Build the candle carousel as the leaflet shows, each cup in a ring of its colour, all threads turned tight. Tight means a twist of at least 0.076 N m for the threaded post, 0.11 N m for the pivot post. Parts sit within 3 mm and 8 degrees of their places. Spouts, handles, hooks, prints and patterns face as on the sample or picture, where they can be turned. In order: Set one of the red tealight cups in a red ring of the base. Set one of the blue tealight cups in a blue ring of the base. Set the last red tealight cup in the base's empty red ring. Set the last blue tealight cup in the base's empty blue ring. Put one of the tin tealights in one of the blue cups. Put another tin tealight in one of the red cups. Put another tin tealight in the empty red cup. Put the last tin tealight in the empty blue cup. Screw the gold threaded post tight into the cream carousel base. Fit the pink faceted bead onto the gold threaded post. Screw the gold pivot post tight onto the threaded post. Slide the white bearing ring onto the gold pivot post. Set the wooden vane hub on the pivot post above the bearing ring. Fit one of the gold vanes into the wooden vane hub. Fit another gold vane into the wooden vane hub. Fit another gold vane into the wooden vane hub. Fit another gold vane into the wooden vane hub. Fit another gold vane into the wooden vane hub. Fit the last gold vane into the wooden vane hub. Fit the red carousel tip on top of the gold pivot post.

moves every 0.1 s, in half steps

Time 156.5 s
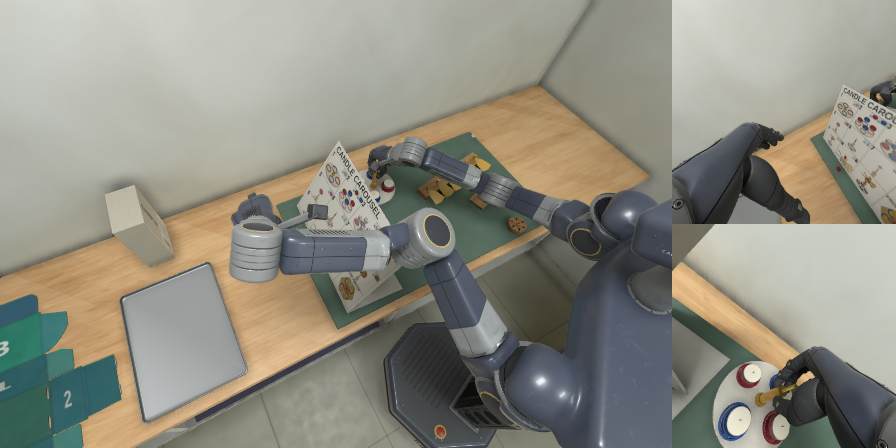C558 R542721437500600501454500589008t515533624i524557625m506557624r490542556l478542551e629696401 L474648337514597518546510412096t515512623i521394624m504394625r487393622l472396602e544629323

Rt500499500i500501500m500501500
Rt500498500i500502500m501502500r500499500
R502498499t500497500i500503500m500504500
Rt500497500i500504500m500504500
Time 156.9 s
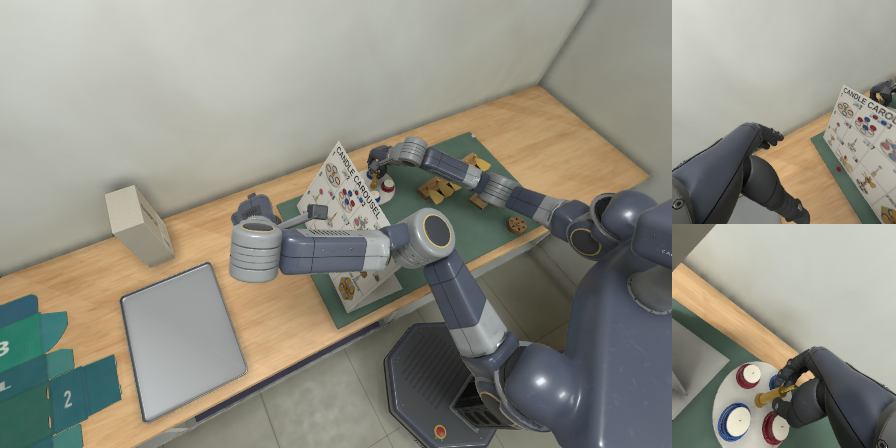C558 R542721437500600501454499589014t514531624i524559625m507560624r490542556l478542551e629696402 L474647337514597518546510412096t515512623i521394624m504394625r487393622l472396602e544629323

hold
Rt500499500i500505500m500503501r500499504l500500502
R502500499500498500500r500499503l500499503
R502500499500490500500m500502501r500499507l500499503
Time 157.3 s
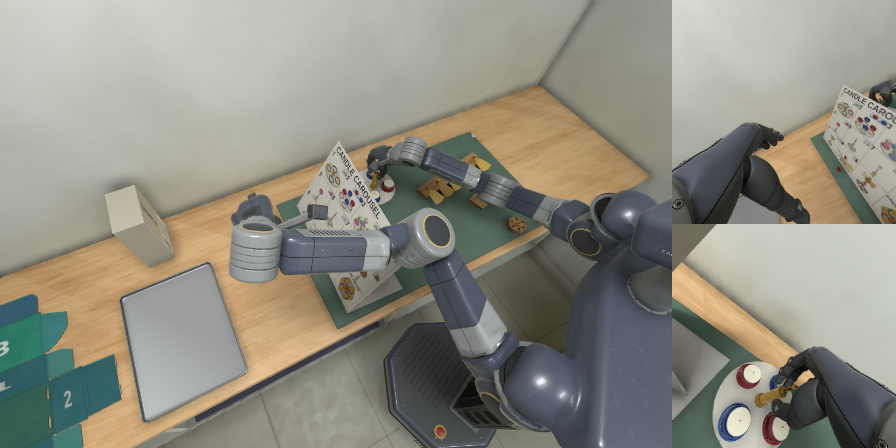C558 R542721437500600501453499588020t514529624i524565625m507564625r490541559l478541553e629696402 L474648337514597518546510412096t515512623i521394624m504394625r487393622l472396602e544629323

R503498498500476500500t501500501l501498506e516498508
R503498498500446500500
R502500499500416500500m500501500r500500502
R502500499500404500500r500500502
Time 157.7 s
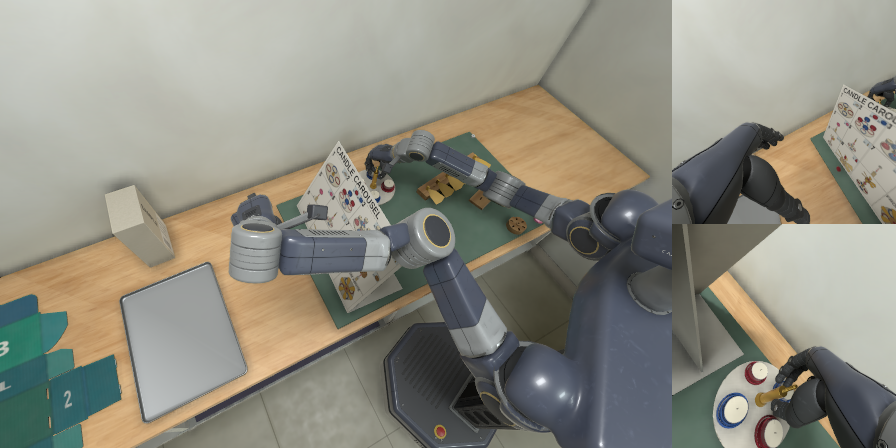C558 R542721437501600501423500563021t515529625i524565625m507565625r490540564l479539559e635696404 L474647337514597518546510412096t515512623i521394624m504394625r487393622l472396602e544629323

R503498500498404501500l500500501
R502498499498404501500
R502498499500404500500r500500501
R500496497500408500500
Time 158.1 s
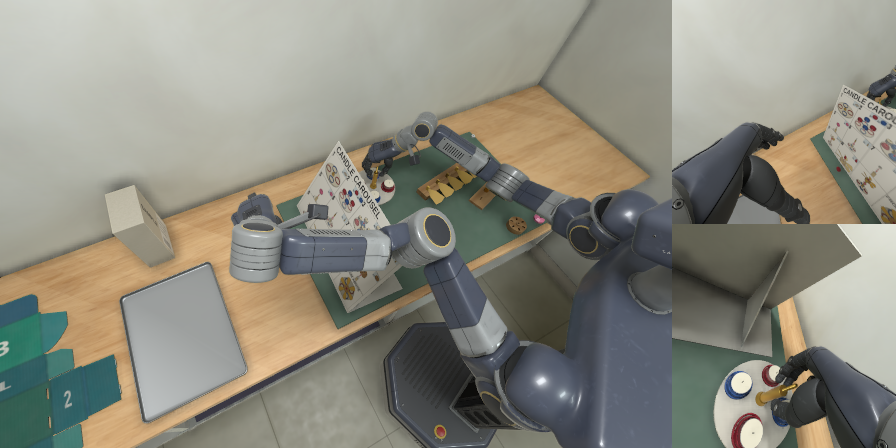C558 R542721437501600500400501496022t515529625i524566625m507565625r490540566l479539560e634690407 L474647337514597518546510412096t515512623i521394624m504394625r487393622l472396602e544629323

R500496497500414500500
R500498497501430502500
R500498497500464503500
R503498498
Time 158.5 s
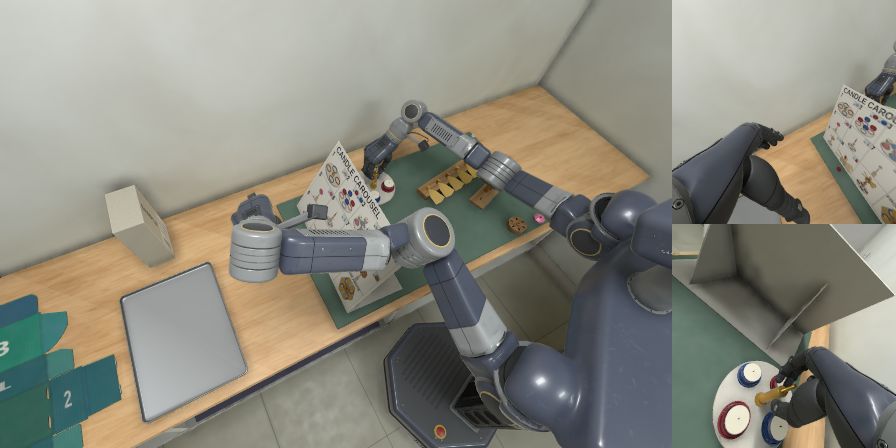C558 R542721437500600500414500449022t515529625i524566625m507565625r490540566l479539560e623680407 L474648337514597518546510412096t515512623i521394624m504394625r487393622l472396602e544629323

hold
hold
hold
hold
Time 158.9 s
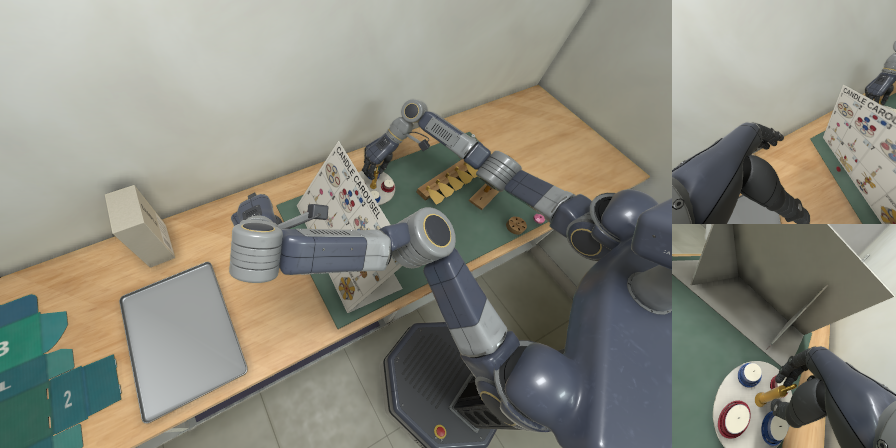C558 R542721437500600500414500449022t515529625i524566625m507565625r490540566l479539560e623680407 L474647337514597518546510412096t515512623i521394624m504394625r487393622l472396602e544629323

R514500489t500503499i499499500
R524498485t500507498i499497499m500498499r500500499l500500499
R516498495t500503500i500499500m500499500r499500500l501500500
R506498511t500505499i500498499m499497499r500500499l500500499
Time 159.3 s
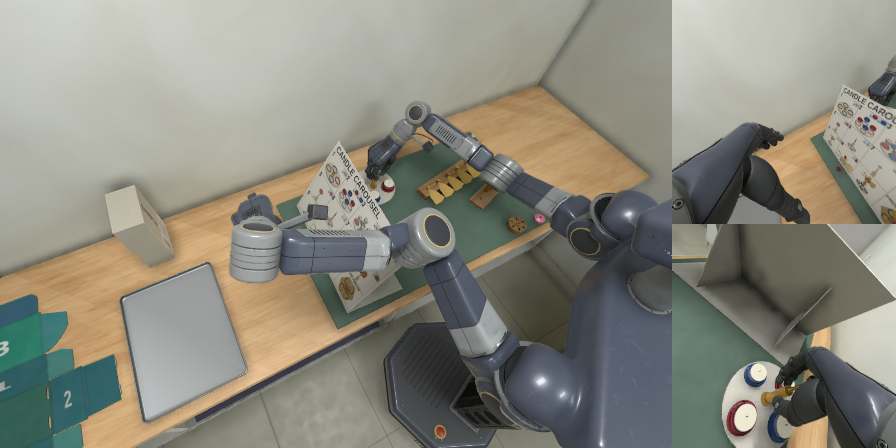C558 R545721436500600500414500449017t515533624i524564625m507568626r490540566l479539559e627683408 L474647337514597518546510412096t515512623i521394624m504394625r487393622l472396602e544629323

R495498524t501508498i499496499m499493498r500500497l500500497
R491500534t500497500i500500501m499495499r500500501l500500501
R496500535m500495499r500500501l500500501
R506500531m500500501
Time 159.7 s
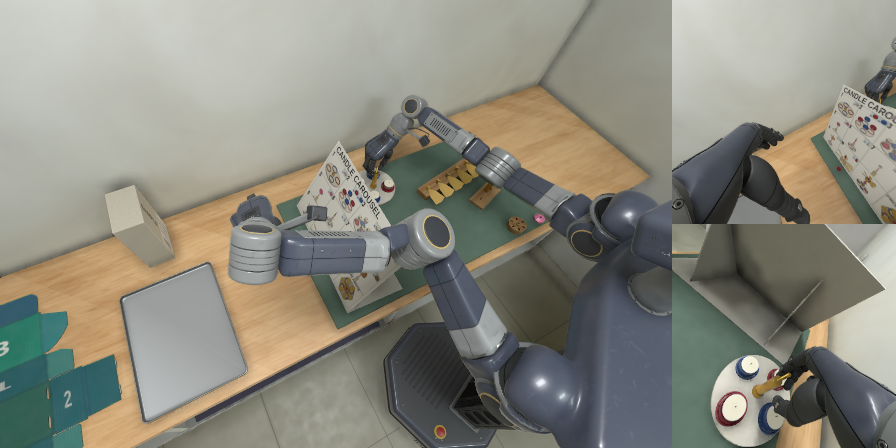C558 R543721442500600500414499449019t515532624i525571627m506563625r490540566l478539559e621676407 L474648337514597519546510412096t515512623i521394624m504394625r487393622l472396602e544629323

R507500520i499492498
R500500507i499490498
R479498476t500499501i499491498
R463496450
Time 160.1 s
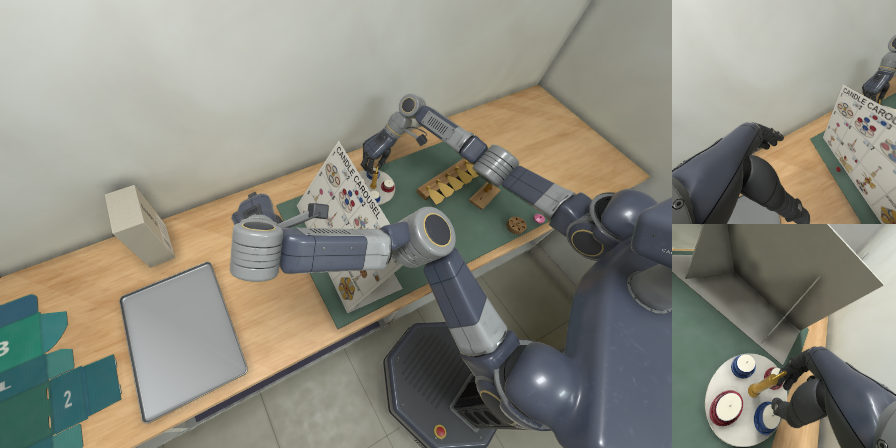C558 R540721441500600500414500449017t515530624i523560625m506563626r490540566l478539559e618674407 L475647338514597518546510412096t515512623i521394624m504394625r487393622l472396602e544629323

R486498461i500500499
R517498480i500503500e530522510
R524500475
R515500464i500503501
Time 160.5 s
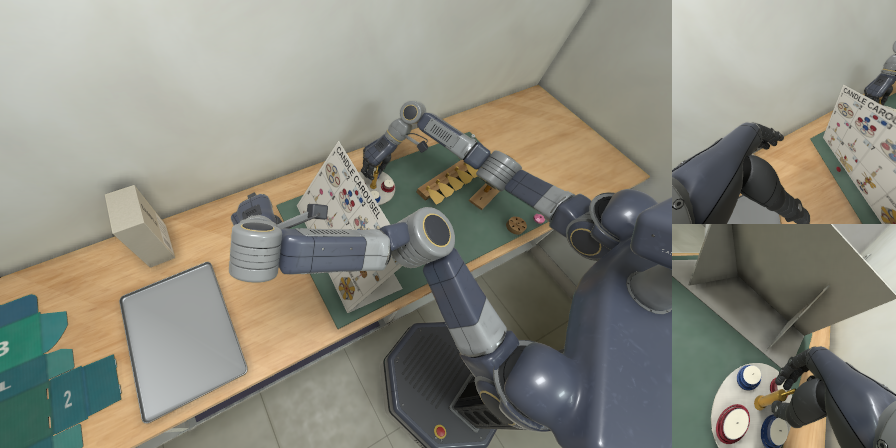C558 R541721435500600500414500449021t513527625i523562625m506563626r490540566l478539559e624680407 L474647338514597518546510412096t515512623i521394624m504394625r487393622l472396602e544629323

R517498480t503503499
R525498506t502504499
R520498520t501501499
R507498520t499500500
